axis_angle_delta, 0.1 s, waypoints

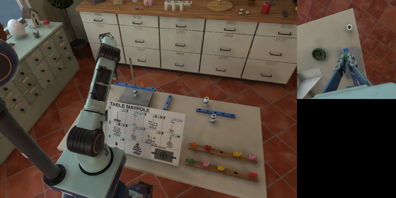R 644 192 177, 0 0 -100, 100 0 0, 7. Base. Camera -293 -397 1065, 64 25 -72, 29 -95 -8

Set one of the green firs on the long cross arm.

position: 0.1 -0.1 -1.4; rotation: 0.17 -0.71 -0.68 0.9; gripper: 0.0
base: 0.0 0.1 0.0
